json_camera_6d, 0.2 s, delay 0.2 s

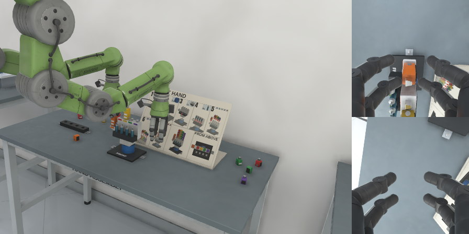R -70 73 1244, -9 93 36, 14 -34 93, 38, tips 19 -27 146, 18 27 147, -18 27 146, -18 -27 147. L -292 -17 1430, -9 93 35, 47 -27 84, 44, tips 18 30 147, 18 -30 147, -18 -20 146, -18 20 145. Base. Camera 1442, 9 -93 -35
{"right": {"position": [-0.070, 0.073, 1.244], "rotation": [-0.987, -0.132, 0.095, 0.135, -0.343, 0.930], "gripper": 0.038, "thumb": [0.019, -0.027, 0.146], "index": [0.018, 0.027, 0.147], "middle": [-0.018, 0.027, 0.146], "ring": [-0.018, -0.027, 0.147]}, "left": {"position": [-0.292, -0.017, 1.430], "rotation": [-0.878, -0.242, 0.413, 0.470, -0.266, 0.842], "gripper": 0.044, "thumb": [0.018, 0.030, 0.147], "index": [0.018, -0.030, 0.147], "middle": [-0.018, -0.020, 0.146], "ring": [-0.018, 0.020, 0.145]}, "base": [0.000, 0.000, 0.000]}

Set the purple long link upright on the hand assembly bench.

{"right": {"position": [-0.070, 0.073, 1.244], "rotation": [-0.987, -0.132, 0.095, 0.135, -0.344, 0.929], "gripper": 0.038, "thumb": [0.019, -0.027, 0.146], "index": [0.018, 0.027, 0.147], "middle": [-0.018, 0.027, 0.146], "ring": [-0.018, -0.027, 0.147]}, "left": {"position": [-0.337, -0.045, 1.439], "rotation": [-0.987, -0.131, 0.092, 0.132, -0.335, 0.933], "gripper": 0.043, "thumb": [0.018, 0.029, 0.147], "index": [0.018, -0.029, 0.147], "middle": [-0.018, -0.028, 0.147], "ring": [-0.018, 0.028, 0.146]}, "base": [0.000, 0.000, 0.000]}
